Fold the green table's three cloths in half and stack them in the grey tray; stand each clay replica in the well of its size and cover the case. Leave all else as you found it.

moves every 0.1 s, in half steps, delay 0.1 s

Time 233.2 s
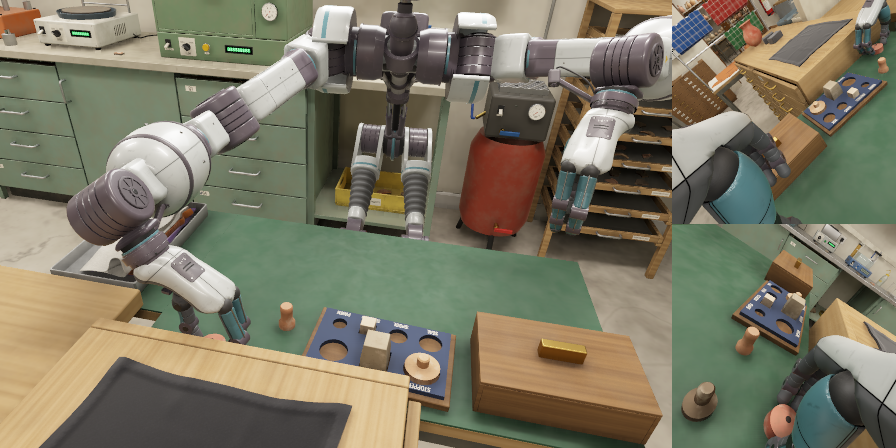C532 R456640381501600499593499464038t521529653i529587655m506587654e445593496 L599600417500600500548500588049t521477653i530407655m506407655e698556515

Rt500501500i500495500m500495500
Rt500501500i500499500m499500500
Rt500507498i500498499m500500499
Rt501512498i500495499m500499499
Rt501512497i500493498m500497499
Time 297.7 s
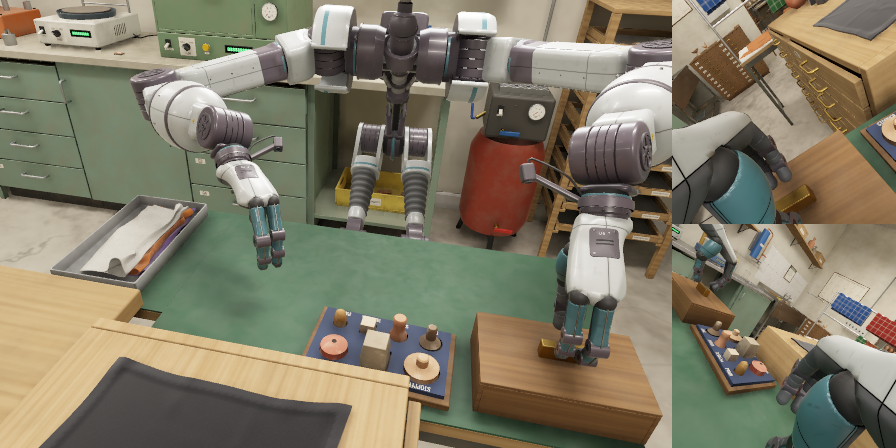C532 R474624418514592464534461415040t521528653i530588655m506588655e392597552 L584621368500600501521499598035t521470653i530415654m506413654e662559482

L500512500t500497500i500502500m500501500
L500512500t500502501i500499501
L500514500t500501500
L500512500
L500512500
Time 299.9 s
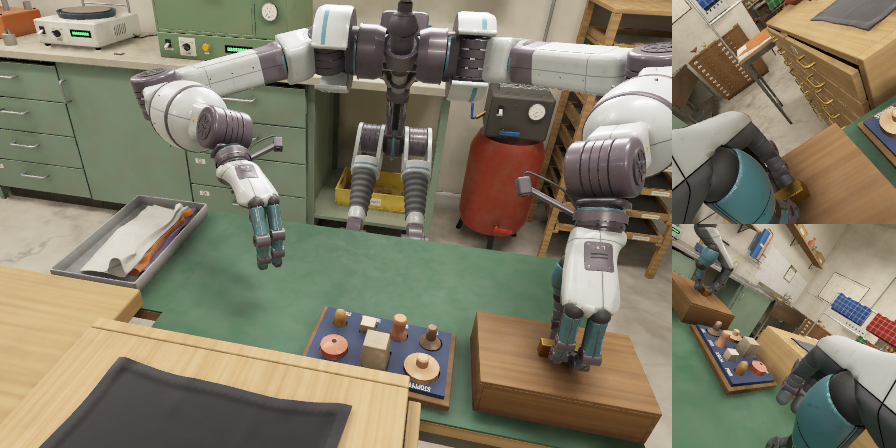C532 R474624418514592464534461415040t521528653i530588655m506588655e392597552 L584626368500600501521499598013t522459653i530426655m506425655e662560482

Lt504464484i499526489m501513494
hold
Lm501512495
L498500501500502500500
hold
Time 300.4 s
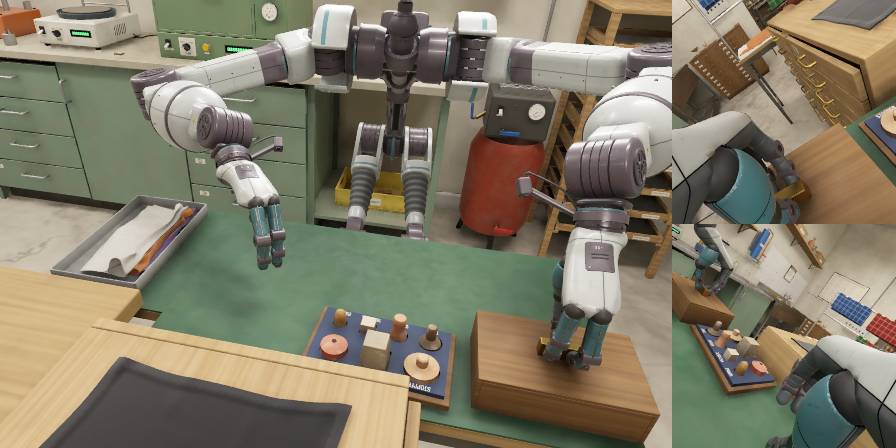C532 R474624418514592464534461415040t521528653i530588655m506588655e392597552 L584626368500600501521499598009t523458653i538430655m507427654e662560482

hold
L500500500
Lt504464484i491524489
hold
hold
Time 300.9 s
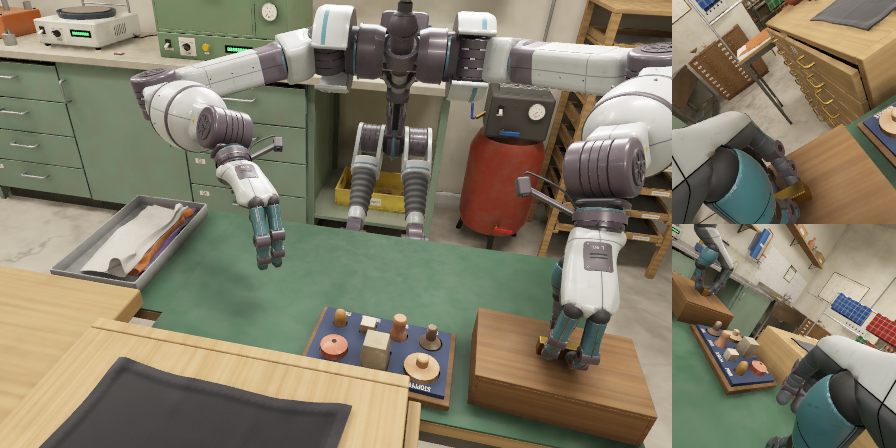C532 R474624418514592464534461415040t521528653i530588655m506588655e392597552 L584626368500600500522499598009t522458653i537430655m506427654e662560482

hold
hold
L500496500t506463484i493525488
L500492500
L500484500
L500476500t508463484i499524489
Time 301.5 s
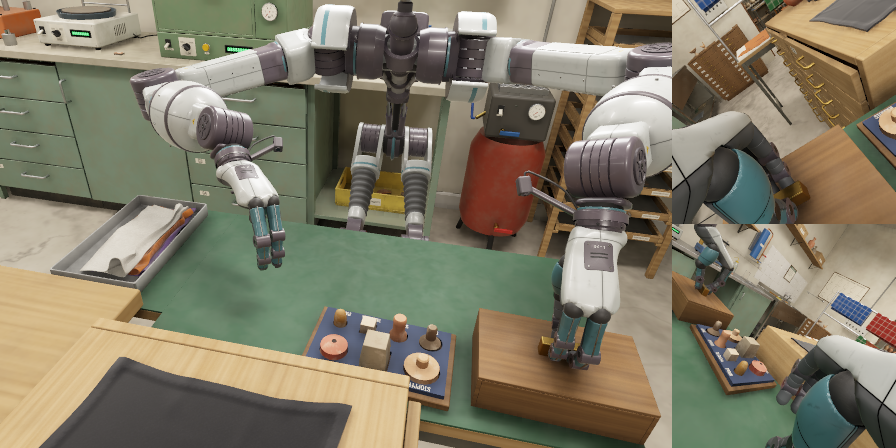C532 R474624418514592464534461415040t521528653i530588655m506588655e392597552 L584625368500600501522499598009t521458653i528429655m506428654e662560482

L500466500
L500458500
Re500502500 L498452501e497476504
L496450502t505463484i505525490m500508496e494474501
L493448503e495474503
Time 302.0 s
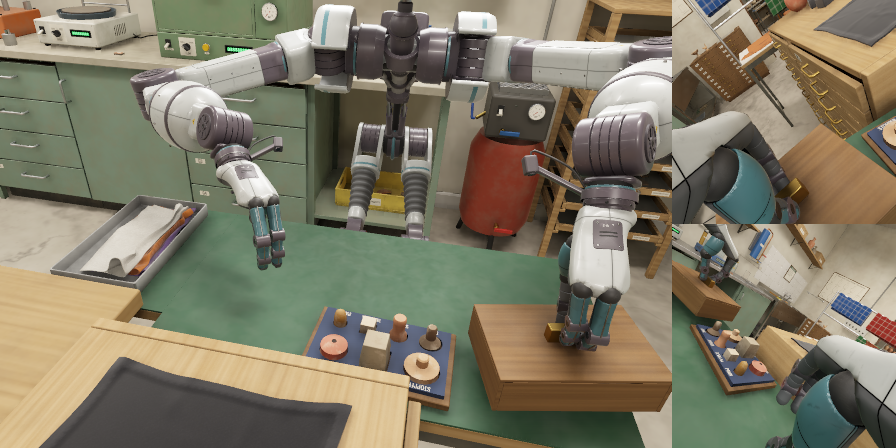C532 R474624418515592464534461415040t521528653i530588655m506588655e392597552 L584615368500600501522499598009t524458653i527428655m506430654e662556483

L488450503
L486460504t502463483i496526488
L484470503500498500500
L480480505
L474486506t502463484m501513494
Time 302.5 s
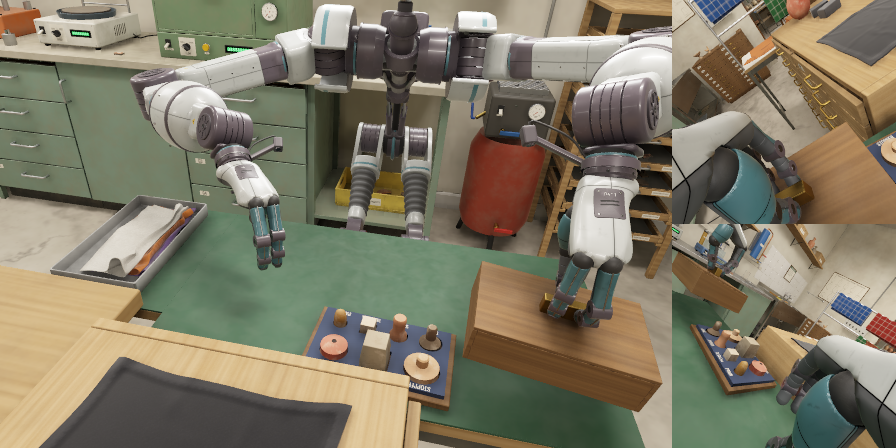C532 R474624418514592464534461415040t521528653i530588655m506588655e392597552 L580606369500600501521500598010t523459653i539432654m506426655e660552482

L468490506
L463492506
L460492508e479488492
L455494508t505462484i490523489e477486493
L451492510e473488490
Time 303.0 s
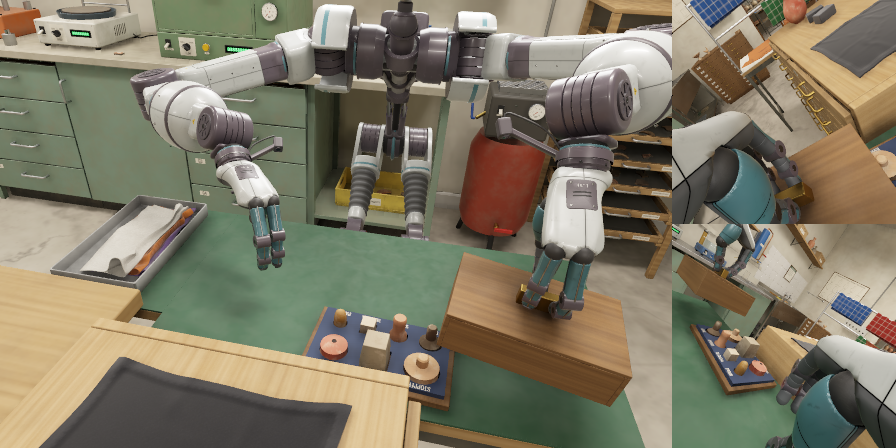C532 R474624418514592464534461415040t521528653i530588655m506588655e392597552 L570604370500600501521499598010t522459653i536431654m506426655e655550480

L450494510e473492490
L449494509t509462483i499524489e471492489
L449494509i501524490m500509496e471494489
Re498492501 L451494508t508462483i504522491e473494490
L453498509e472492491
